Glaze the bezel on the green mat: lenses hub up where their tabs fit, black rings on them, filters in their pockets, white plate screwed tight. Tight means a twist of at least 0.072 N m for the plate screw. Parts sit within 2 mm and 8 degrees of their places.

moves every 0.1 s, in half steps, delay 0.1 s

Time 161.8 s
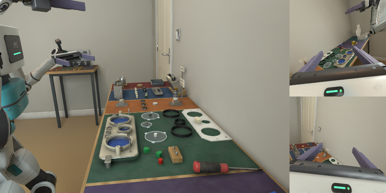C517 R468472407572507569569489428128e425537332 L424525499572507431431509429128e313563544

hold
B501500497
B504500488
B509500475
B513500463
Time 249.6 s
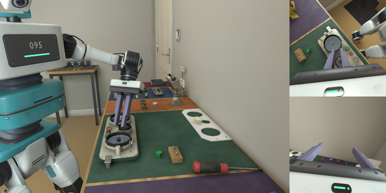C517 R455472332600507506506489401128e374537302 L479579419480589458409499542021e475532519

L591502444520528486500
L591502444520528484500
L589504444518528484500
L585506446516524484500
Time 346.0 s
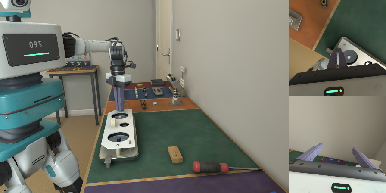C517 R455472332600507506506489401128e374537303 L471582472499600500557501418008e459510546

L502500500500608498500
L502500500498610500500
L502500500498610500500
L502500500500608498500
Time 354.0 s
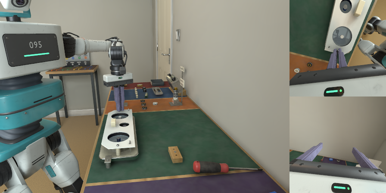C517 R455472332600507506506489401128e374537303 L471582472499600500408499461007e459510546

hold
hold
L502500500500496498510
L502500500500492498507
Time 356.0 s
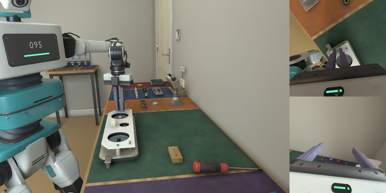C517 R455472332600507506506489401128e374537303 L471582472500600500600500491014e459511546

L500500500500432500500
L500500500500462500500
L500500500500484502500
hold
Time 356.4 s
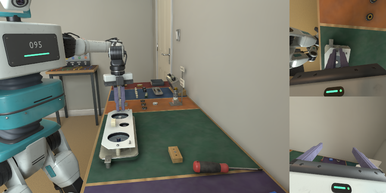C517 R455472332600507506506489401128e374537303 L471582472500600500594500535014e459512546

L500500500500500500500
hold
L500500500500500500486
hold
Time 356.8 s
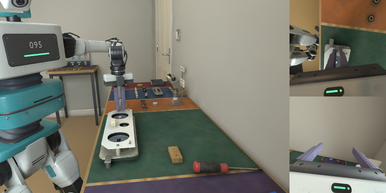C517 R455472332600507506506489401128e374537303 L471582472500600500594500535014e459512546

hold
hold
L502500500500506500500
L502500500500534498500
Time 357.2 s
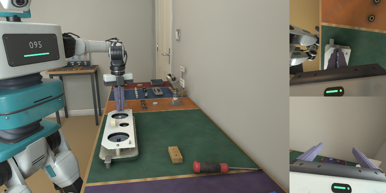C517 R455472332600507506506489401128e374537303 L471582472499600500594501535007e459512546

L502500500500564498500
L502500500500588500500e502494500
L502500502500602500500
L502500502500608498500
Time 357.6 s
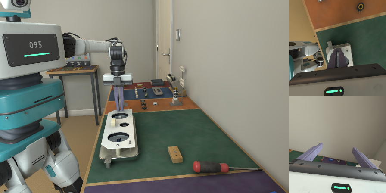C517 R455472332600507506506489401128e374537303 L471582472499600500598501482007e459511546

L502500500500610498500
L502500500500610498500
L504500500500610500500
L504500500500610500500
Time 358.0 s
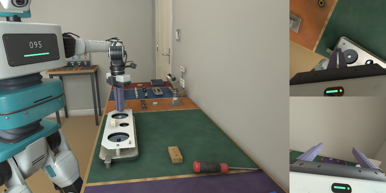C517 R455472332600507506507489401128e374537303 L471582472499600500552500415007e459511546

L504500500498608498500e498492502
L504500500498608498500
L504500500498606498500
L504500500500588498500
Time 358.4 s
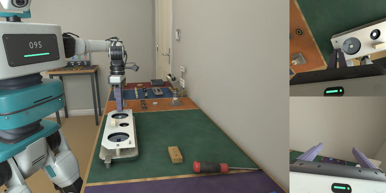C517 R455472332600507506506489401128e374537303 L471582472499600500473500404007e459511546

L502500500500568498500
L502500500500560500500
L502500500500558500500
L502500500500558500500
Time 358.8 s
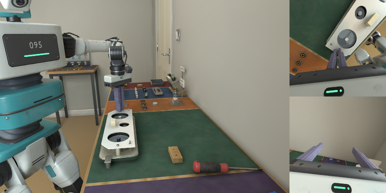C517 R455472332600507506506489401128e374537303 L471582472499600500428500431007e459511546

L500500502500556500500
L500500502500546500500
L500500502500536500500
L502500502500520500500
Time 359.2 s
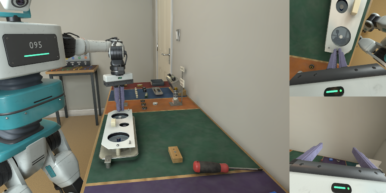C517 R455472332600507506506489401128e374537303 L471582472499600500407499463007e459511546

hold
hold
L502500502502500498510
L502500502502500498507
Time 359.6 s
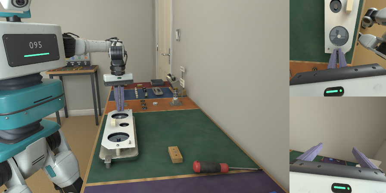C517 R455472332600507506506489401128e374537303 L471582472499600500405499469007e459511546

hold
L502500502500498500500
hold
hold
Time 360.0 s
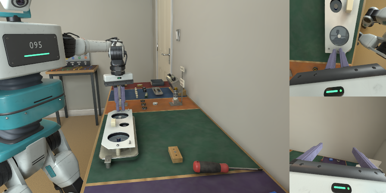C517 R455472332600507506507489401128e374537303 L472582472500600500405500468014e459511546

hold
hold
L504482496500494498528
L516468490500484498500
L543476473498456494500e527490477
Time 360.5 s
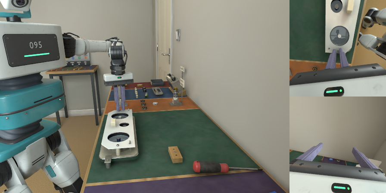C517 R455472332600507506507489401128e374537303 L472579472501600500406500465014e460510545

L573492456496426488500
L585502446494412486500
L585510442490408484500
L583512440488408484500
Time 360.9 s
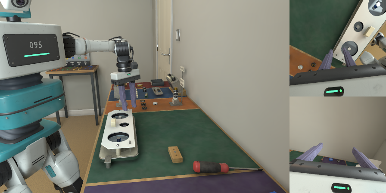C517 R455472332600507506506489401128e373537303 L486578463508600499433504426042e468510538

L581512438484408484500
L576510434482408484500
L572508432480410484500
L568508430476410485500e530516433
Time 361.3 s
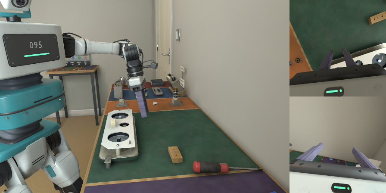C517 R455472332600507506506489401128e373537303 L505580448521598498506497400042e479516521

L566508430474410485500
L562506429472410485500
L556504427468412485500
L552502427466414485500
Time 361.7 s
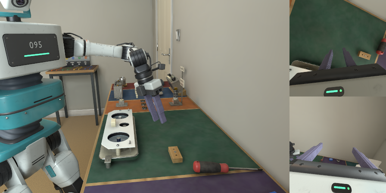C517 R455472332600507506506489401128e373537303 L519582432533594498566475429042e484520506

L548502427464414485500
L544500423460414485500
L538498423458416485500
L534494423456418485500e494526428
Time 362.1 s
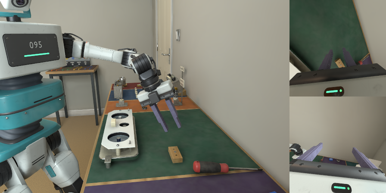C517 R455472332600507506506489401128e373537303 L530582416545589498589455493042e485527489

L530494423452420485500e490524430
L526494423450422485500e486524428
L520496426448422485500
L516498424446424485500
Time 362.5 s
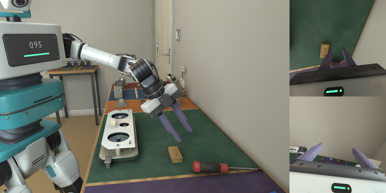C517 R455472332600507506506489401128e373537303 L536581399556583497568457560042e482532472

L512498424442426485500
L506502428440430485500
L502504432442436485500
L501504446452450487500
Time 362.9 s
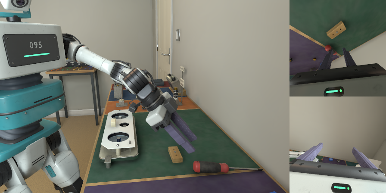C517 R455472332600507506506489401128e373537302 L539581383566575497519488597042e474538456

L497504462466466491500
L498504482482482494500
L500502494
hold
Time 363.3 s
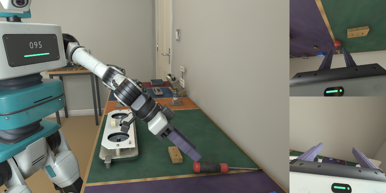C517 R455472332600507506506489401128e373537303 L538581376571570497496509600042e471539451

hold
L512518500500506500500e504498510
L524536501500510500500
L534544501500510500500
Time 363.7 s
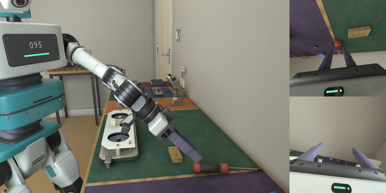C517 R455472332600507506507489401128e374537303 L540584376571570495499509600042e471540452

L534542497500510502500
L526532495
L518520498
L510508500
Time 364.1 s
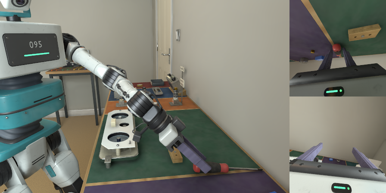C517 R455472332600507506506489401128e374537303 L547592376570571491504508600042e470540451

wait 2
L500500500500500500460
L500500500500500500460
L500500500500500500460
hold
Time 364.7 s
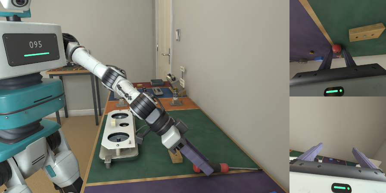C517 R455472332600507506506489401128e374537303 L548593376570571491504509600042e470540451

L500500500500500500466
hold
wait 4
L498480496502502500500
L496458492504506498500
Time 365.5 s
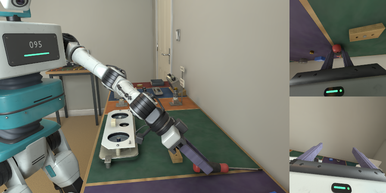C517 R455472332600507506506489401128e374537303 L547592376570571491504508600032e471539451

L489430476510518496500
L481414462518532496500
L469406453524542493500e520454498
L459408451530550491500
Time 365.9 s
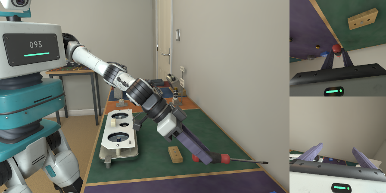C517 R455472332600507506507489401128e374537303 L544576369570570485523498597032e474532450

L451410455534554489500
L443414459536556487500
L437420467538556485500
L433428474542558485500
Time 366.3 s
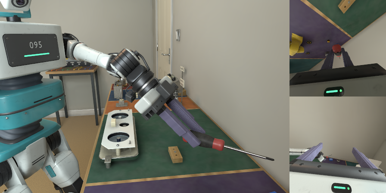C517 R455472332600507506507489401128e374537303 L533557360567569475558471576032e477522450

L432436482544558483500
L430444490544556483500
L430454500546554483500e508450506
L432460508546554481500
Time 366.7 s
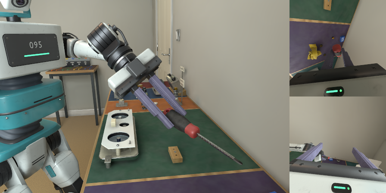C517 R455472332600507506507489401128e374537303 L517543356564571469577444530032e479512450

L434466514548554481500
L436474522548552481500
L441480527550552481500
L443482535550550483500
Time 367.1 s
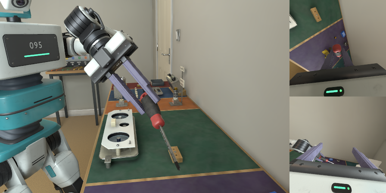C517 R455472332600507506507489401128e374537302 L502536360562573470569431476032e480503452

L447486541552548483500
L451492547554548481500
L455494553554548483500e498448512
L459496557554546483500e492418518
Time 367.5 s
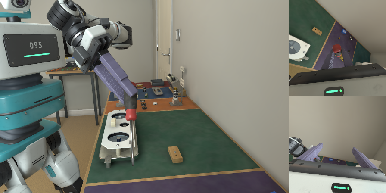C517 R455472332600507506507489401128e374537303 L491534370562575476541444428032e480493454

L463496563556544485500e484406520
L468500567558542485500e480418518
L472506569556540487500e478430517
L478512567552534489500e480444512
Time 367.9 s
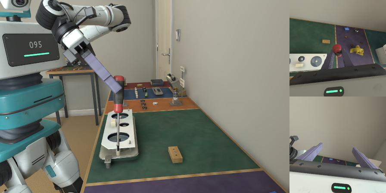C517 R455472332600507506507489401128e374537303 L484533382564575486510473404032e477479457

L487524546536522493500e490476504
L495532522518510498500
L498522506506504500500
hold
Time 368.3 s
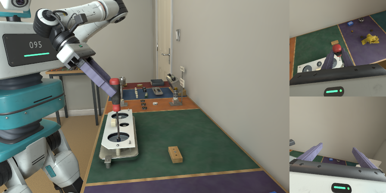C517 R455472332600507506507489401128e374537303 L480539392567574495491501400032e475473458

hold
hold
L496508500500498496500e492494488
L492516502500496492500e486488480
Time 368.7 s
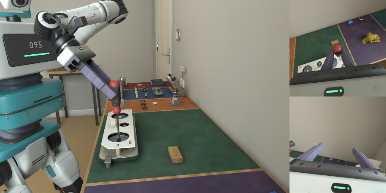C517 R455472332600507506507489401128e374537303 L480540392568574495491501400032e474472457

L494516502e486488484
L498512500500498498500e490490492
L500510500e496496496
L500508500500502500500
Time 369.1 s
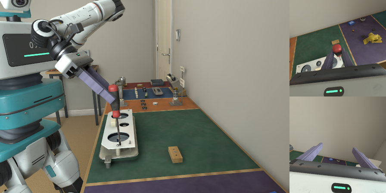C517 R455472332600507506507489401128e374537303 L479542393570571496493501400032e472470454

L500510500500508500500
L502510500500516500500
L502510500500528502500
L502510500500536502500
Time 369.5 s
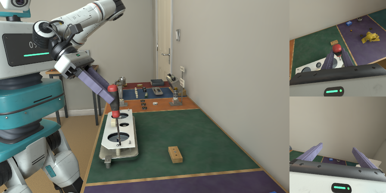C517 R454472332600507506507489401128e374537303 L479542392569571487481501402032e474470459

L502510500500538502500
L502510498500538502500e527518559
L500510498500538502500
L500510498500538502500
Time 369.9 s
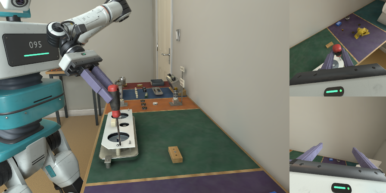C517 R455472332600507506507489401128e374537303 L479542392563571468454501411032e478471472

L500508498500536502500
L498508498500530502500
L498504498500512502500
L498498498500496502500
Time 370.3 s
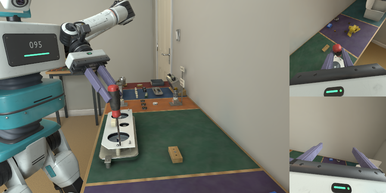C517 R455472332600507506507489401128e374537303 L479542393556571457438502422032e481473482

L500490498
L500484498
L504484498
L506486496
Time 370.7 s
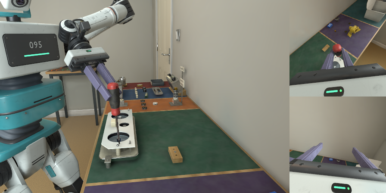C517 R455472332600507506506489401128e373537303 L479540392556571458439501420032e480472481

L504492496
L502496498
hold
hold
L498502500500484500500
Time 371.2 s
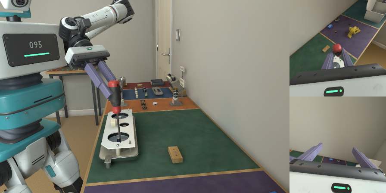C517 R455472332600507506506489401128e374537303 L480539391556571458439501420032e480471482

L498504502500468502500
L498504500500464502500
L498502502500462502500
L498502504498462502500
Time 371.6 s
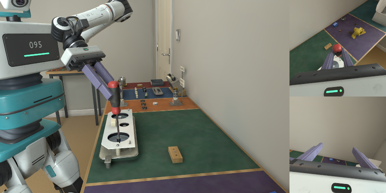C517 R455472332600507506506489401128e373537303 L479540392563572472459501409032e477470469

L498504504498462502500
L498506504500464502500
L500506502500466502500
L500508502498478502500
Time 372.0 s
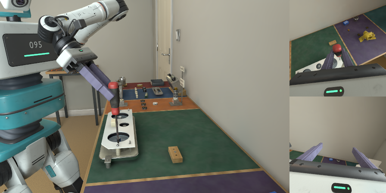C517 R455472332600507506506489401128e373537303 L479540392567573490486499401032e473470458

L500512502498492500500
L500514502
L500514500
L500512498500508500500
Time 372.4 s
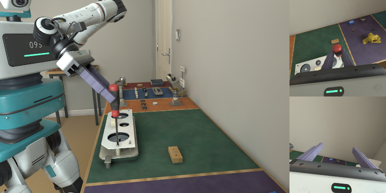C517 R455472332600507506506489401128e374537303 L479542393568573495494498400032e473471456

L502512498500518500500
L502512498500528502500
L502512500500536502500e517498550
L502512498500540502500
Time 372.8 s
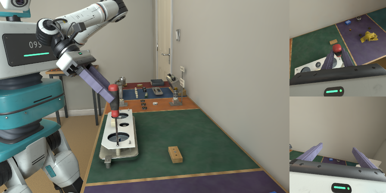C517 R454472332600507506507489401128e374537303 L479542393567573485479499402032e476471463

L500512498502540502500
L500512498502540500500
L500512498502540500500
L500512500502536502500
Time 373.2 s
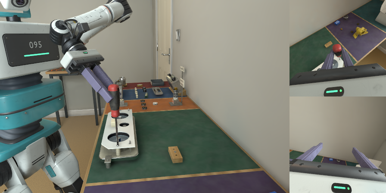C517 R454472332600507506507489401128e374537303 L479542392560573466452499412032e479472476

L500510500500532502500
L500506500502516502500
L500500500502500500500
L498494500502496500500
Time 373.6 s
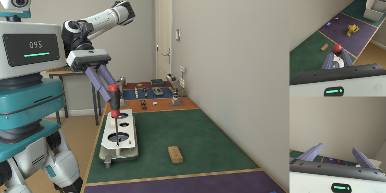C517 R455472332600507506507489401128e374537303 L479542392553573457439499421032e481473483

L500486500
L502484498
L506486494
L504492494500500500500
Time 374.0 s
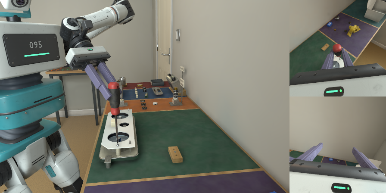C517 R455472332600507506506489401128e374537303 L479540392554573459440499420032e480472483

hold
L500498500
hold
L500496500500498500500
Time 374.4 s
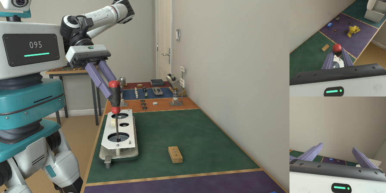C517 R455472332600507506506489401128e374537303 L480539391554573459440499420032e480471483

L504484504498494502500
L510472512496488506500
L523478533490468518500
L535492551485448528500
